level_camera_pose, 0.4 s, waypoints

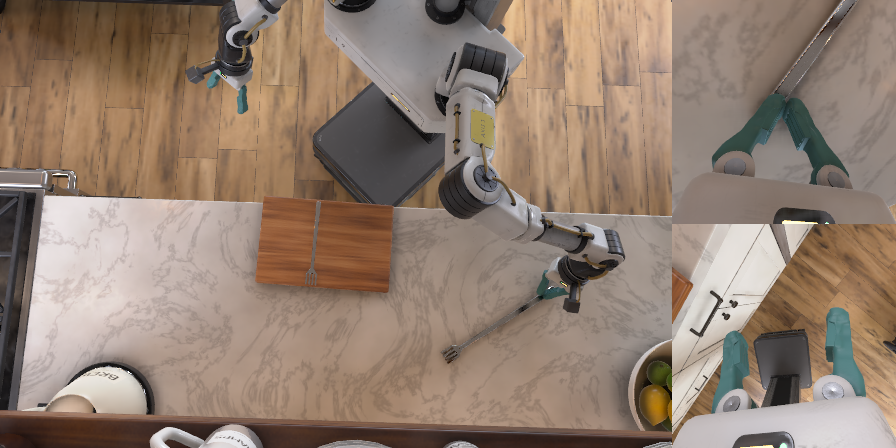R -221 1088 466, -27 91 -31, -76 0 65, 72. L 474 1217 61, -27 89 -38, -82 0 58, 0. Camera 1243, 1 99 17, 100 -1 0
R445772366473591469424500565072 L619804265473589462418500558000

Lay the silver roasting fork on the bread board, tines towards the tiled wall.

L604799257467590472435499576033
